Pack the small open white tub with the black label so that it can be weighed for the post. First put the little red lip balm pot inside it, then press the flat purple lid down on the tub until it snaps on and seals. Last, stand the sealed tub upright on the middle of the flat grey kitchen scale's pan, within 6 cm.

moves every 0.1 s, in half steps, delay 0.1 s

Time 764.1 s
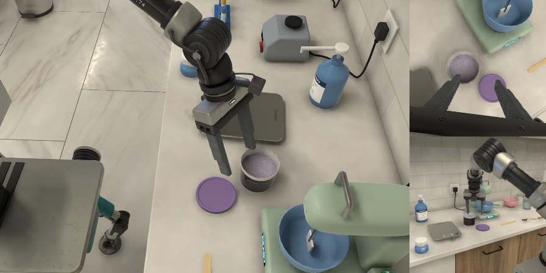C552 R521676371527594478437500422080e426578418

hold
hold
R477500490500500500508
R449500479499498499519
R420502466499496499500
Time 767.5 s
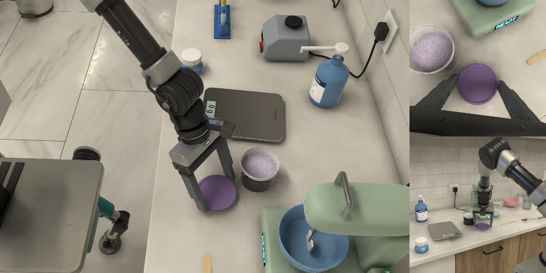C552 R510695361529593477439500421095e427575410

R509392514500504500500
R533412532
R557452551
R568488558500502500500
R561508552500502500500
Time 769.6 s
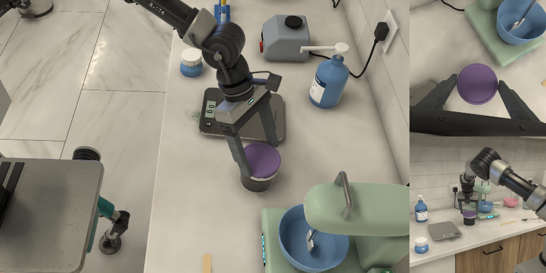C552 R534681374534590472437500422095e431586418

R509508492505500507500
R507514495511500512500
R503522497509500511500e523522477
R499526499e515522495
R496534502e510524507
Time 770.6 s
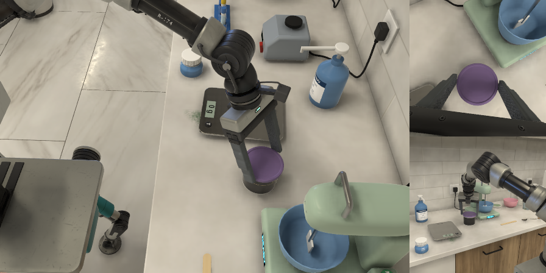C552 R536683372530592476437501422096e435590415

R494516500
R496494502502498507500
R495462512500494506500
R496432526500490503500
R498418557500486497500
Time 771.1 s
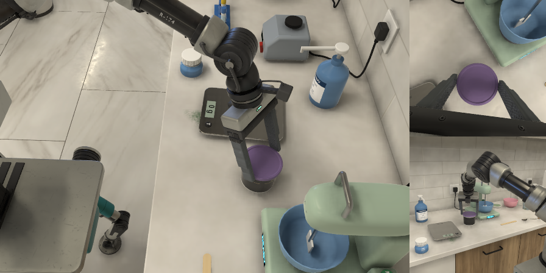C552 R535681373528593477438499421095e435590414

R495434587500482497500
R492458614500480497500
R493478625499480499500
R492494629500480497500
R493504631501480499500
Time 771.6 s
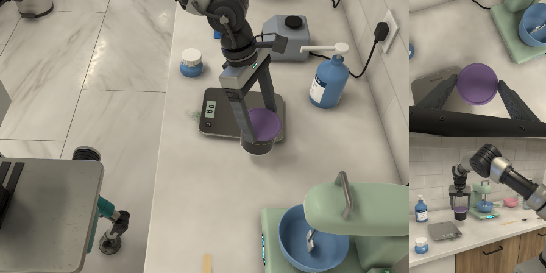C552 R534670394533592481449500414095e427583421

R493512628501480499500
R493516619501482499500
R493524595
R494526567
R498518536
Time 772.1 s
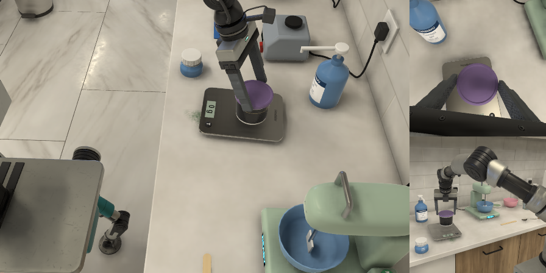C552 R533674419536592485460501408095e423585430

hold
hold
hold
hold
R499508504499498499500
R498518509
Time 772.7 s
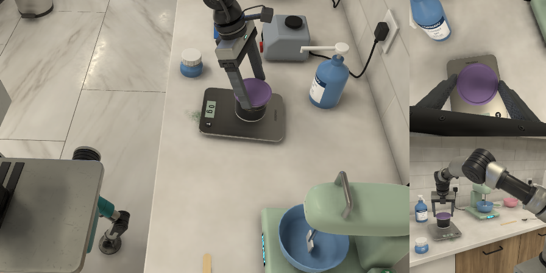C552 R533676422536592486460501408095e422587431

R496522510497498500500
R497518506
R499510501
hold
hold
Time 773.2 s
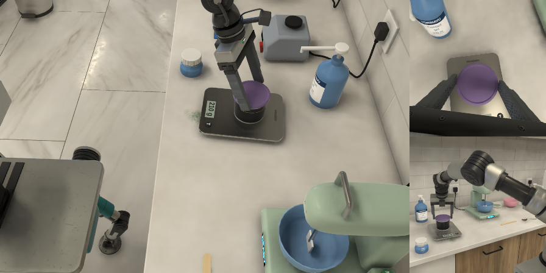C552 R533679423536592485461500408095e422589433

R499506499500500500518
hold
hold
R500500500
R495484503
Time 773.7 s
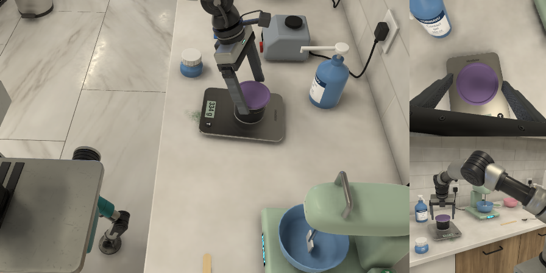C552 R532680423536592485461500408113e422589433

R482456508
R470426513
R458406516
R458408516
R467428513
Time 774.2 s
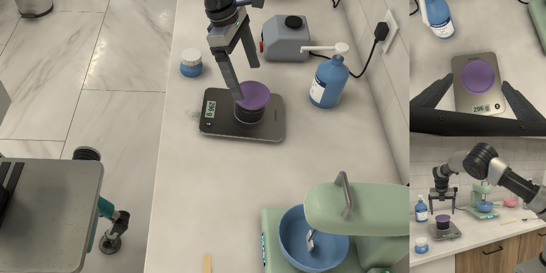C552 R527667425536592485462500408113e417582434

R478456507
R489480503
hold
hold
hold
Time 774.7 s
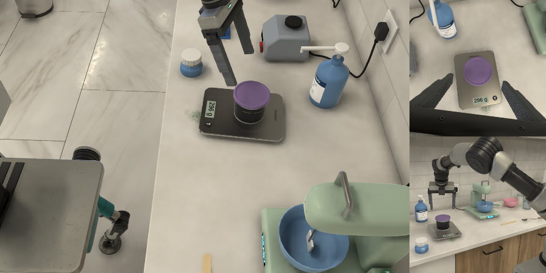C552 R523659426536592485461500408113e412577434

hold
hold
hold
hold
hold
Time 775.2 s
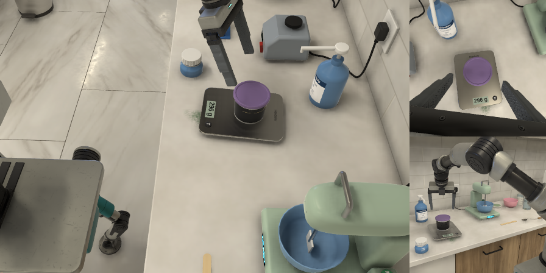C552 R524660426536592485461500408113e412577434

hold
hold
hold
hold
hold
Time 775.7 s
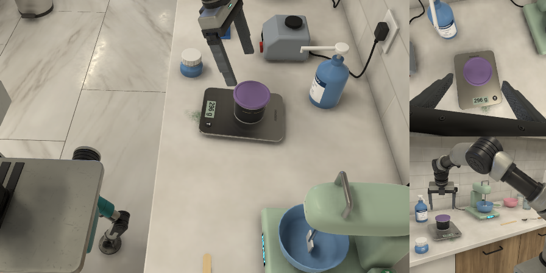C552 R524660426536592485461500408113e412577434

done
